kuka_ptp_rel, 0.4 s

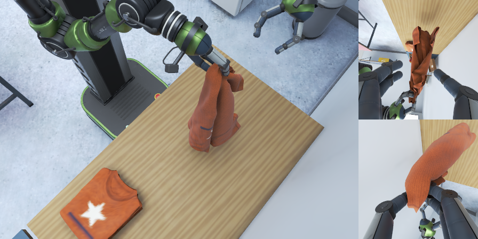R joints -24 7 129 -15 -57 -154, 595 -21 513, 61 29 -74, -78 6 -62, 0, tips 0 -10 145, 12 6 146, -12 5 146. L joints 19 21 94 55 -83 -171, 609 199 417, -6 -81 -58, 100 -5 -3, 60, tips 0 39 146, 12 -38 147, -12 -38 147. Torso joints 816. Base. Camera 749 -345 1102, -23 26 -94, 74 67 1

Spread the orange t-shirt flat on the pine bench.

R: PTP_REL {A1 1.43, A2 0.09, A3 -1.24, A4 12.36, A5 3.28, A6 -7.99}
L: PTP_REL {A1 -0.79, A2 5.95, A3 -6.92, A4 6.63, A5 -1.61, A6 -0.66}
L: GRIP(60.3)
